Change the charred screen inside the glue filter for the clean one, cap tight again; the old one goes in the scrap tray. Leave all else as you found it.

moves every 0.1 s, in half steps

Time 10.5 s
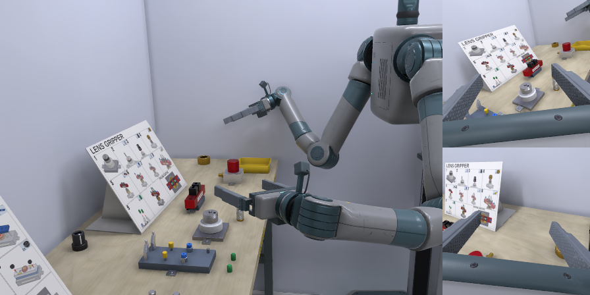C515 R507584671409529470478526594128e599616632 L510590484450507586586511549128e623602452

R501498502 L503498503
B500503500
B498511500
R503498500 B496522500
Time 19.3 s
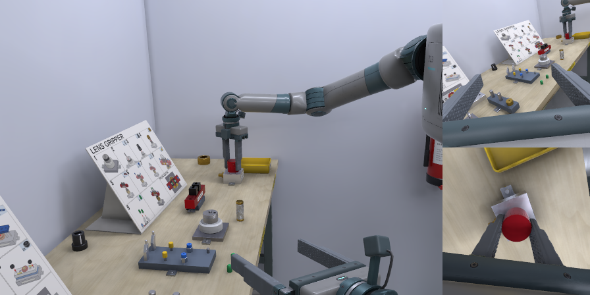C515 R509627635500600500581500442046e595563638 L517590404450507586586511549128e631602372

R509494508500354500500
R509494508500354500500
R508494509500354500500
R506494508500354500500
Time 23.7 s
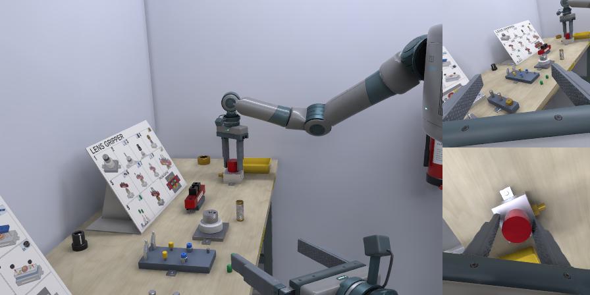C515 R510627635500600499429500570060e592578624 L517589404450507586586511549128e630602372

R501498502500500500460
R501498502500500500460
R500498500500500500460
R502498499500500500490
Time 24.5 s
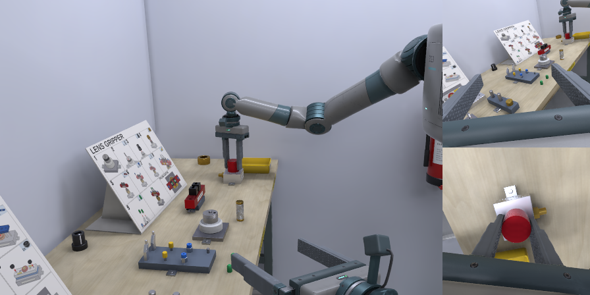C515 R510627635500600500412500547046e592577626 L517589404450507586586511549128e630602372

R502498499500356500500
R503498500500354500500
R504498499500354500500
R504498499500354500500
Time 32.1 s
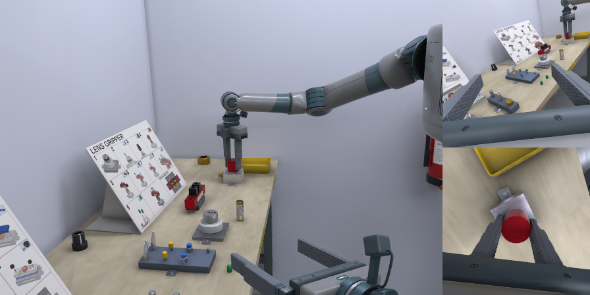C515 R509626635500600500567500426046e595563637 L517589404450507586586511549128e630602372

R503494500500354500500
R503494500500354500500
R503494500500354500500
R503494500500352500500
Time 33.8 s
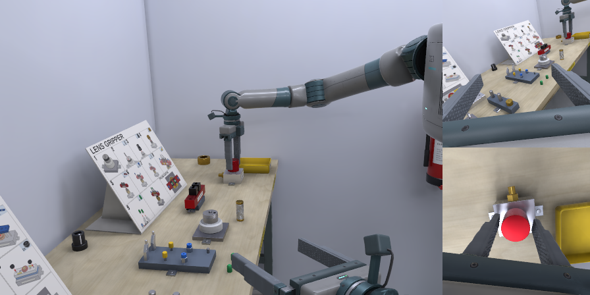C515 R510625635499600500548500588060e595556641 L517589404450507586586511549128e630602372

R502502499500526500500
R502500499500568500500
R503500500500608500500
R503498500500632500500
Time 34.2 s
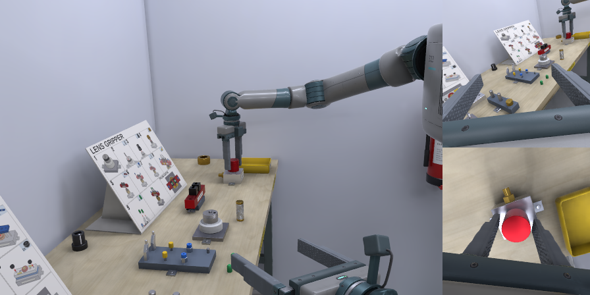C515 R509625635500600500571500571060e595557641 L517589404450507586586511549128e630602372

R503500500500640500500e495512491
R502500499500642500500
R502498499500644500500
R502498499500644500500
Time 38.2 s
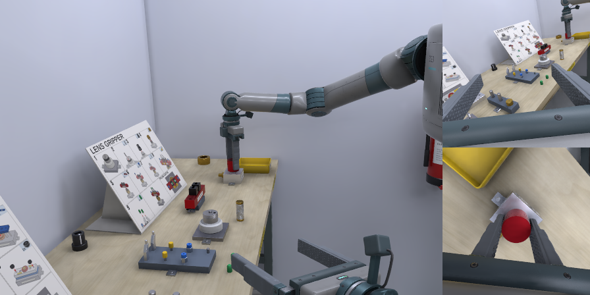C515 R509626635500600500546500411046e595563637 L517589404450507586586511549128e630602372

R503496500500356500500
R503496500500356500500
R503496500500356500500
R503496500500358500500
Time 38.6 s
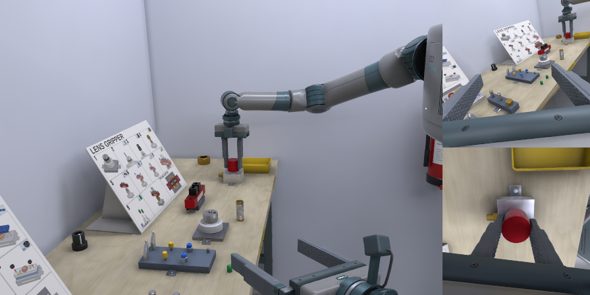C515 R509626635500600500596500473046e595560639 L517589404450507586586511549128e630602372

R503496500500358500500
R503494500500358500500
R503494500500356500500
R503494500500356500500
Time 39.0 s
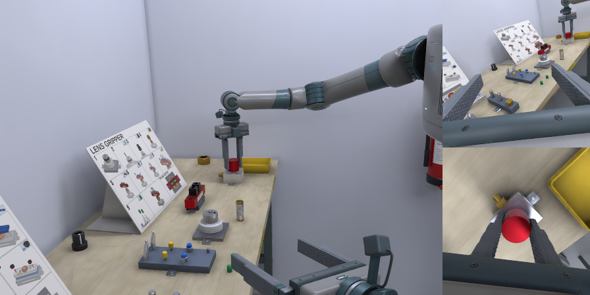C515 R509626635500600500586500551046e595558640 L517589404450507586586511549128e630602372

R503494500500380500500
R503494500500424500500
hold
hold
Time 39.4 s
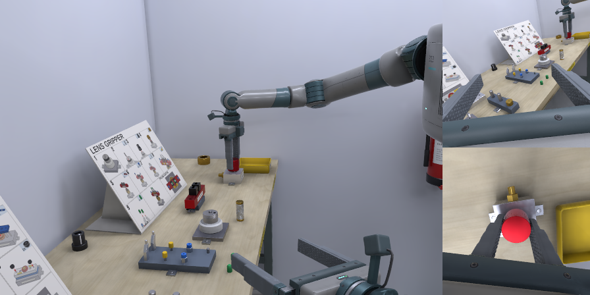C515 R510625635500600500548500587046e595556641 L517589404450507586586511549128e630602372

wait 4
R503496500
R503494500
hold
hold
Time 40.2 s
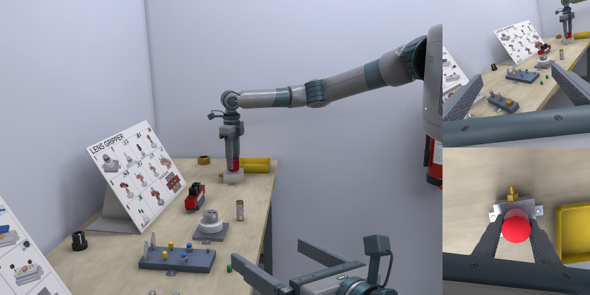C515 R510625635500600500548500588046e595556641 L517589404450507586586511549128e630602372

hold
hold
R502472499500502500500e497484503
R502448499500504500500
R503428495500506500500
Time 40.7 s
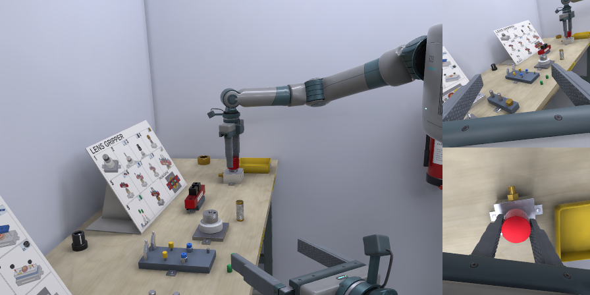C515 R509622635500600500549500587046e595554642 L517589404450507586586511549128e630602372

R507426486500506500500
R511440467500508500500
R514462443500510500500
R521484414499512498500
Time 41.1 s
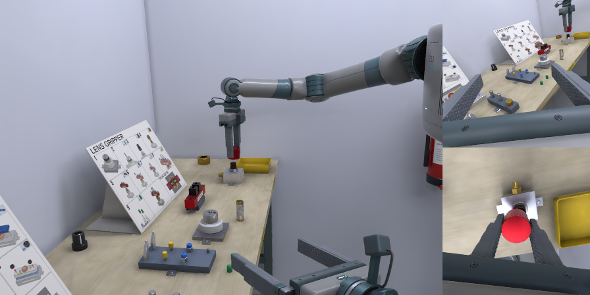C515 R511612631500600500552500585046e595551643 L517589404450507586586511549128e630602372

R526498391499512498500
R528516382499510498500
R527534384500510500500
R523562407498510501500
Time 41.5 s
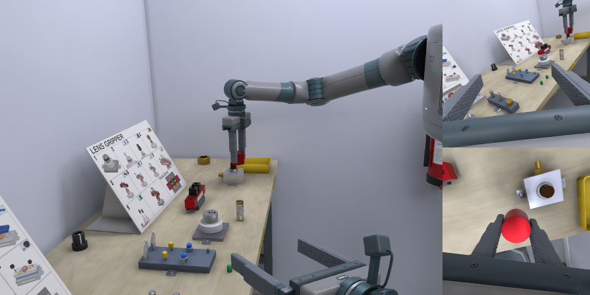C515 R514614613500600501558500582046e595555641 L517589404450507586586511549128e630602372

R518586432497512500500
R512596461497512500500
R506594482499510498500
R502576496500508500500
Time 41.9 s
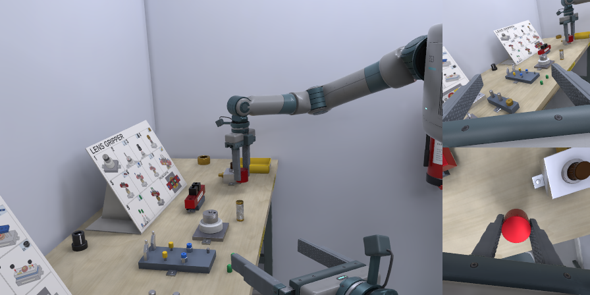C515 R516626604500600500562500578046e595563637 L517589404450507586586511549128e630602372

R502556499
R503534500
R503518500501500502528
hold
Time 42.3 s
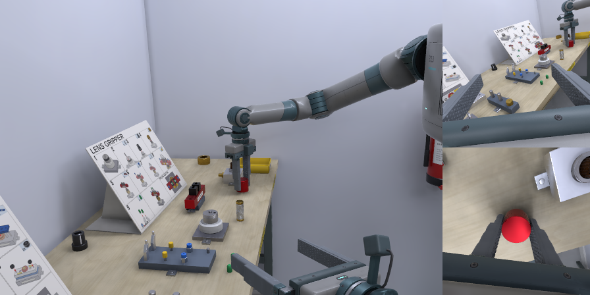C515 R516636604500600500564500576051e595566636 L517589404450507586586511549128e630602372

hold
hold
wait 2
R501466502
R501432502498502501500
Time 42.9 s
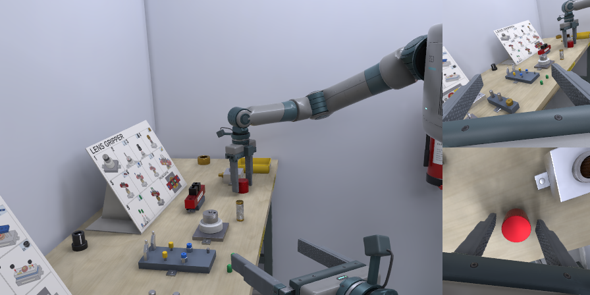C515 R517636604500600500564500577074e595566636 L517589404450507586586511549128e630602372

R501404504
R502400509501502502482
R496418527511502509500
R492440549521504522500
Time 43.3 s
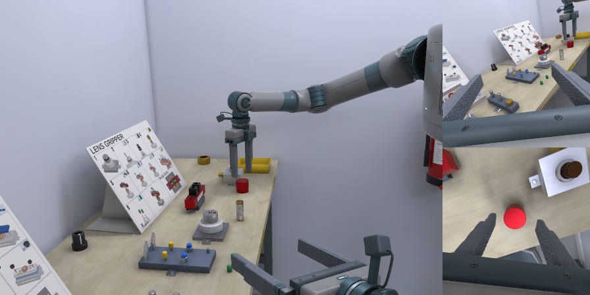C515 R516621605498600501565500576074e595560639 L517589404450507586586511549128e630602372

R486464570530504532500
R485482584537504540500
R483492594541504544500
R483496597542504546500
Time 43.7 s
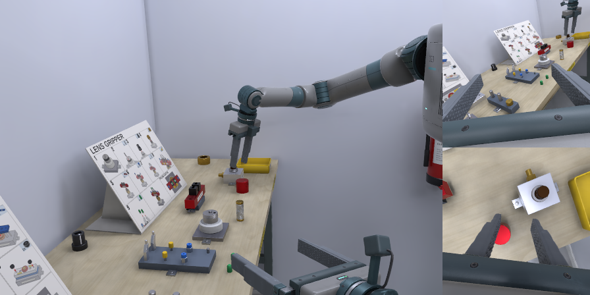C515 R514617616482597517567499574056e602558645 L517589404450507586586511549128e630602372

R483492591543504547500
R484492580543504547500
R485490563543504547500
R488488547541502544500
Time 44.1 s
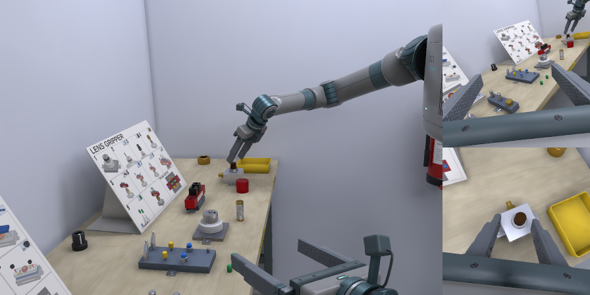C515 R510616632456579543569499572056e611559650 L517589404450507586586511549128e630602372

R492490528527500532500
R496492514516500518500
hold
hold
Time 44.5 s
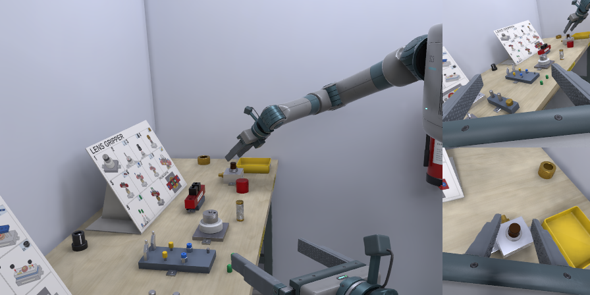C515 R509615635446567551569500572056e614561650 L517589404450507586586511549128e630602372

R503498500
hold
R501508502500500500490
R498524504
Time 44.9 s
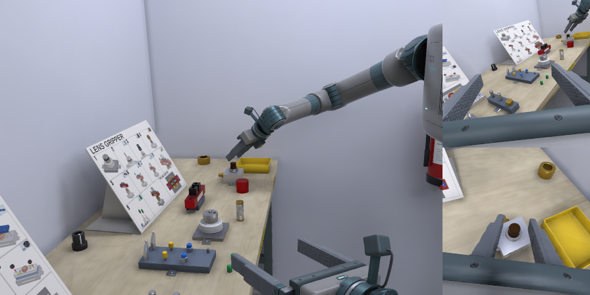C515 R509615636446566552570500572046e614561650 L517589404450507586586511549128e630602372

R497540505
R495544507
R497536505
R498522504
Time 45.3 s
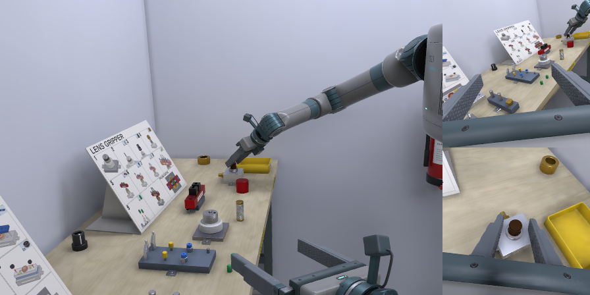C515 R508622637446566552570500572046e614563649 L517589404450507586586511549128e630602372

R501510502
hold
hold
R503498500500500500460
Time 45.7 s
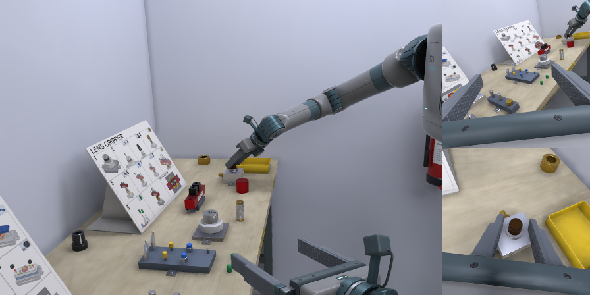C515 R508623637446566552570500572046e614564649 L517589404450507586586511549128e630602372

R503498500500500500460
R502498499500500500475
hold
R500496500
R501478502
R501456502
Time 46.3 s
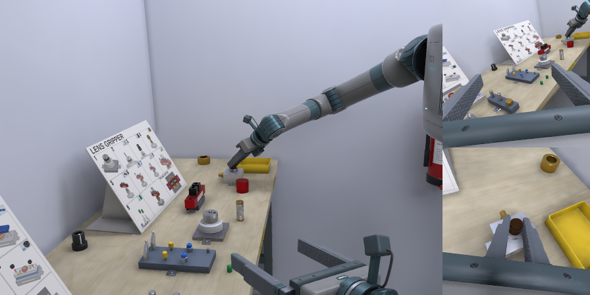C515 R508622637446567552570500572022e614564649 L517589404450507586586511549128e630602372

R503438500
R503432500
R503438500
R501448502
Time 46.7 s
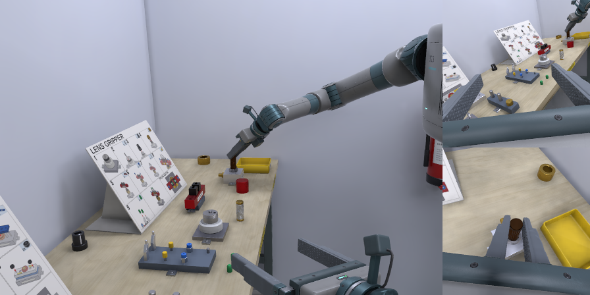C515 R508612637446567552569500572022e614560651 L517589404450507586586511549128e630602372

R501466502
hold
hold
hold
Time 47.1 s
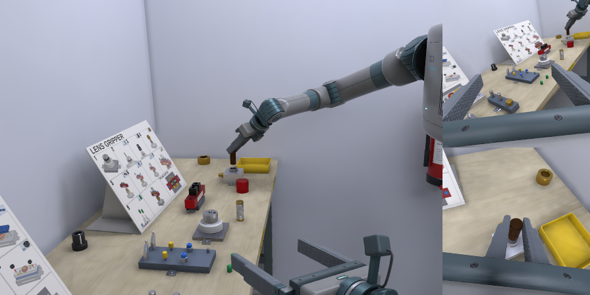C515 R508608637446567552570500572022e614558651 L517589404450507586586511549128e630602372

hold
R523498527500514500500
R547500558499530498500e511488509
R570498591499542498500
R581498607499546498500
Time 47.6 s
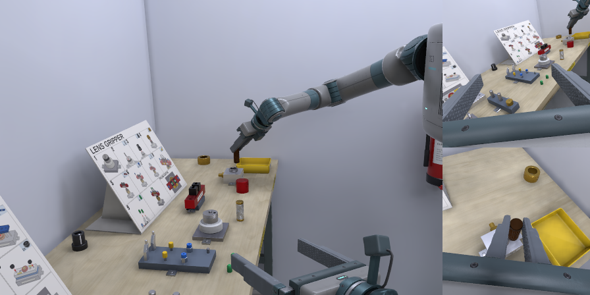C515 R512609642451567556576500565022e616557653 L517589404450507586586511549128e630602372

R585498614500548500500
R585502612500548500500
R577516602501544502500
R567536588503538500500
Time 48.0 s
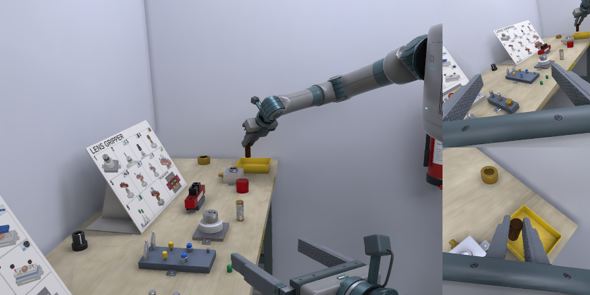C515 R527609662470567568592500540022e622554656 L517589404450507586586511549128e630602372

R549560561503524500500
R530572538
R514570517
R507556505
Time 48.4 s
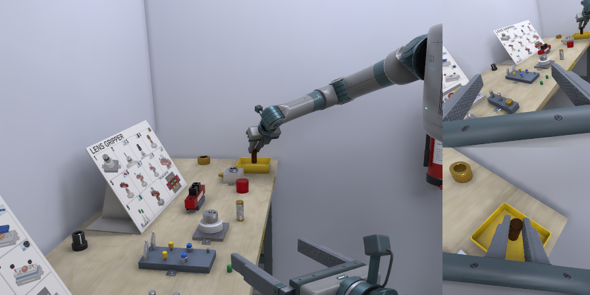C515 R533620671478566571595500530022e624557656 L517589404450507586586511549128e630602372

R503536497
R503518497500500500534
R502506499
hold
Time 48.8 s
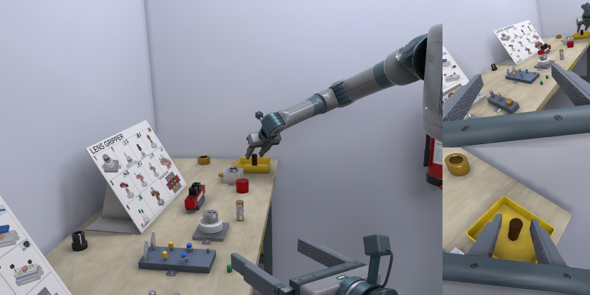C515 R533625671478566571595500530056e624559655 L517589404450507586586511549128e630602372

hold
hold
hold
R503466500503492492500
R502436496506482482500
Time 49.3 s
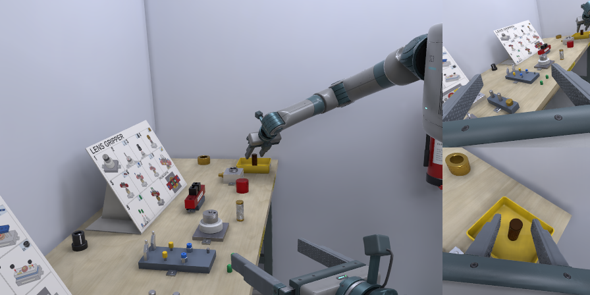C515 R533623671478566571595498532056e624559655 L517589404450507586586511549128e630602372

R497418479505472475500
R494426456500466476500
R486450422494462481500
R481474395490458485500
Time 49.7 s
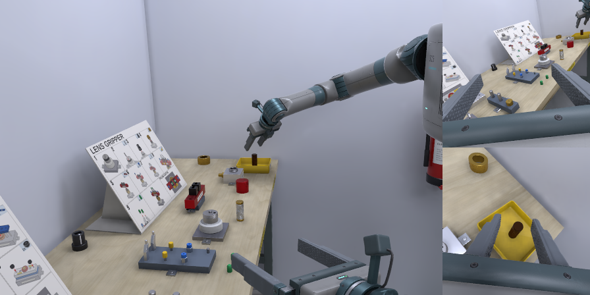C515 R532613665474569568587487547056e624552657 L517589404450507586586511549128e630602372

R478494369485456489500
R474500356485454492500
R475502351485454492500
R475500348486452493500
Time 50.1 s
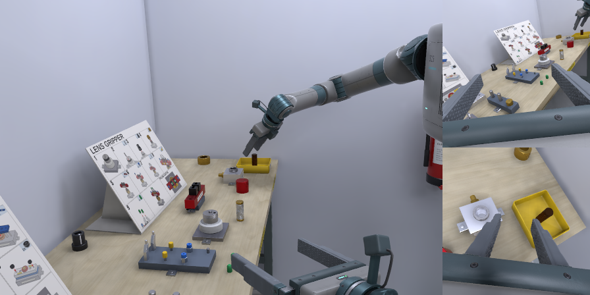C515 R527612639461576552569487571056e621553656 L517589404450507586586511549128e630602372

R474500346486452496500
R474500346487452498500
R475500348489452499500
R475500348489452499500
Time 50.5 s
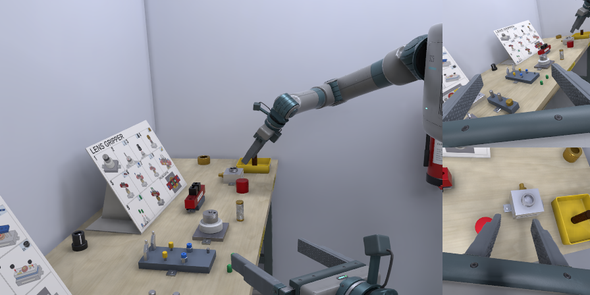C515 R523612614451580535547491588056e616557653 L517589404450507586586511549128e630602372

R477498346490452501500
R477498346490452503500
R477498346491452505500
R475498345491450508500
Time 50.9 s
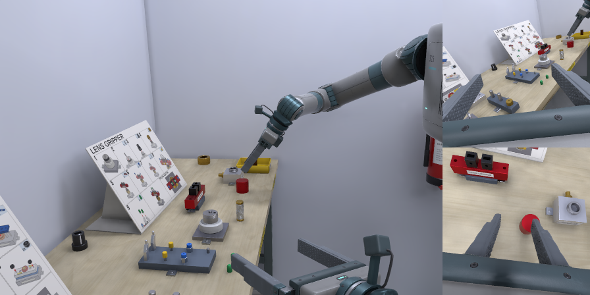C515 R518612589442580516522496598056e609561647 L517589404450507586586511549128e630602372

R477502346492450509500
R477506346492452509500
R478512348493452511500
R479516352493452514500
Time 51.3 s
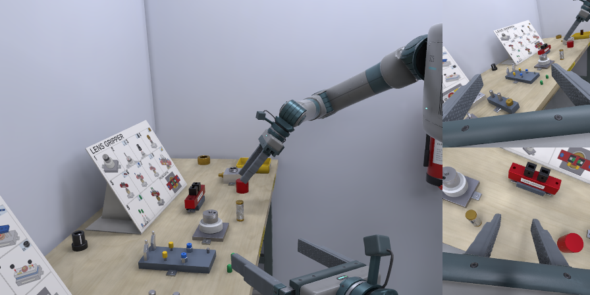C515 R514614564437577497494500600056e601566640 L517589404450507586586511549128e630602372

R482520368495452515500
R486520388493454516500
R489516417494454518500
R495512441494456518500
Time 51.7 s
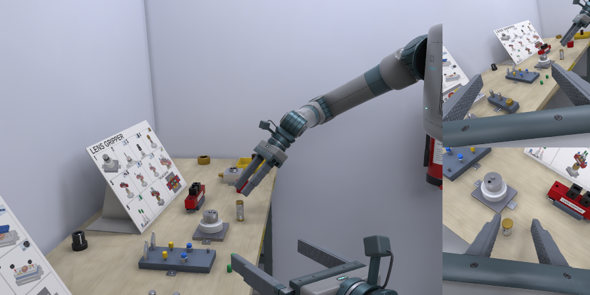C515 R511617545433571477468501595056e598571635 L517590404450507586586511549128e630602372

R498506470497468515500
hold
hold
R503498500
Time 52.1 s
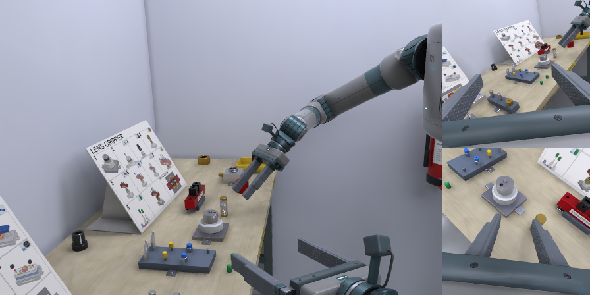C515 R511618542432567469458499591056e600571636 L517589404450507586586511549128e630602372

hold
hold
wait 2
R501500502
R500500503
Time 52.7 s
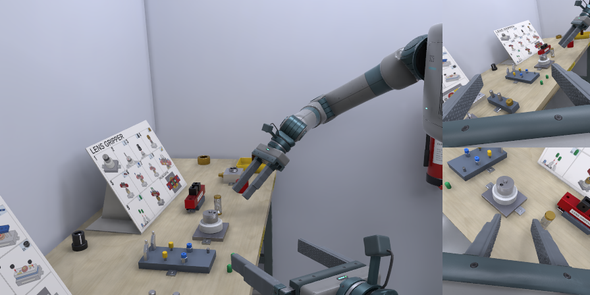C515 R511618542432567469458500591056e600571636 L517589404450507586586511549128e630602372

hold
hold
hold
R480498520
R455498536
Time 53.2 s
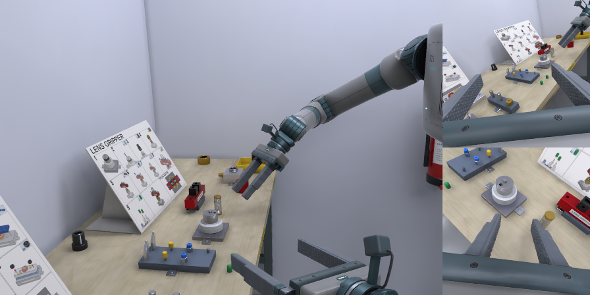C515 R510618543433567469458500591056e600570637 L517589404450507586586511549128e630602372

R431498554
R424498559
R432500556
R444502545500500500490
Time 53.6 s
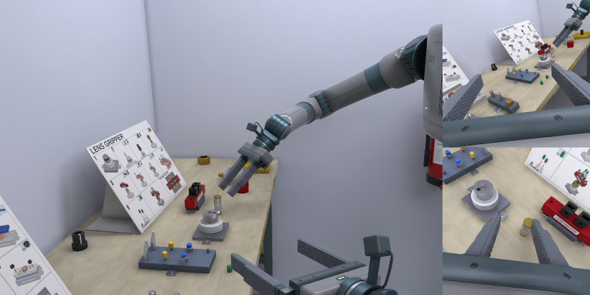C515 R499618552433567469458500591056e598565638 L517590404450507586586511549128e630602372

R461516528
R472528513
R484538503
R489538499
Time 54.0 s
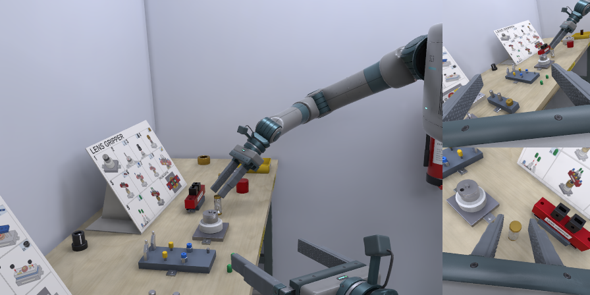C515 R493621555433567469458500591046e596565637 L517589404450507586586511549128e630602372

R494528500
R499516498
hold
R503502500
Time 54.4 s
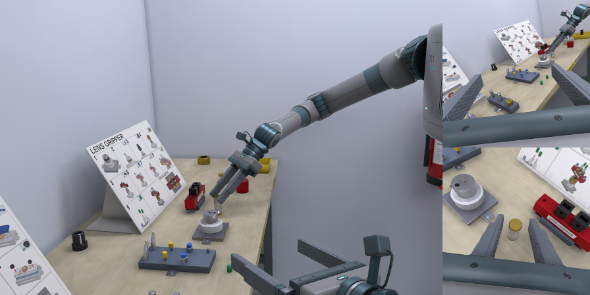C515 R492626555433567469458500591046e596567636 L517589404450507586586511549128e630602372

hold
R501498502500500500460
R501498502500500500460
R501498502500500500465
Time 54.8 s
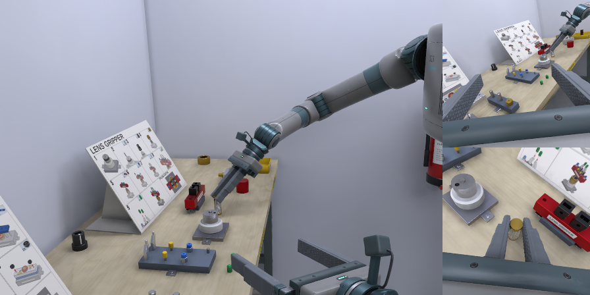C515 R492626555433567469458500591023e596567636 L517590404450507586586511549128e630602372

hold
R503494500
R503470500
R503444500
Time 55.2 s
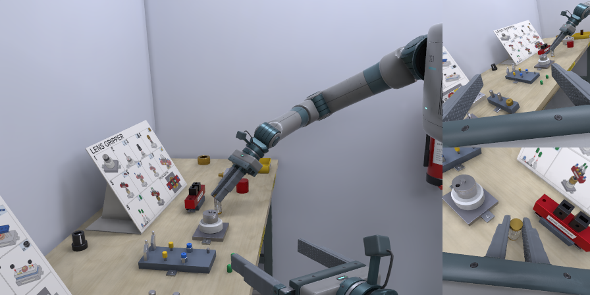C515 R492625555433568469458500591022e596567636 L517590404450507586586511549128e630602372

R501432502
R501438502
R503460500
hold
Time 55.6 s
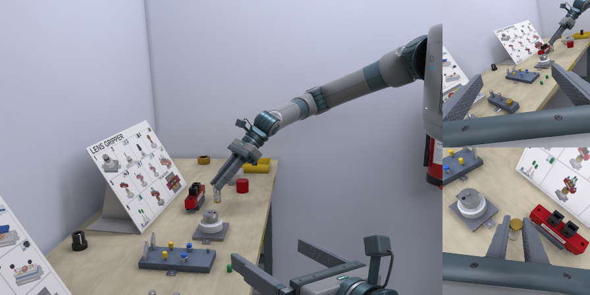C515 R492616555433567470458500591022e595562638 L517589404450507586586511549128e630602372

hold
hold
hold
R505472525499512498500
R510450552499526496500
